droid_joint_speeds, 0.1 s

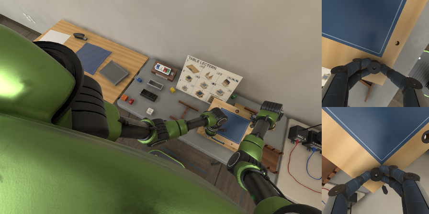R joints 10 21 68 -30 -91 -55, 624 -362 946, 36 0 -93, 59 77 23, 16, tips 0 -17 144, 12 16 145, -12 16 146. L joints -42 18 64 20 -89 54, 461 -122 888, 35 0 -94, -90 -28 -34, 15, tips 0 16 143, 12 -16 145, -12 -16 145. Torso joints 810. Base. Camera 87 28 1792, 35 21 -91, 50 -87 0

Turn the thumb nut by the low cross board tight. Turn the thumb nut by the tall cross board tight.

[0.23, 0.24, -0.33, 1.15, -0.60, 1.76, 1.00, 0.000, 0.000, 0.000, 0.000, 0.000, 0.000, 0.000, 0.000, 0.000, -0.25, 0.36, -0.61, -1.15, -0.52, -1.65, 0.99, 0.000, 0.000, 0.000, 0.000, -0.008, 0.010, 0.000, -0.008, 0.010, 0.000, 0.000, 0.000, 0.00]
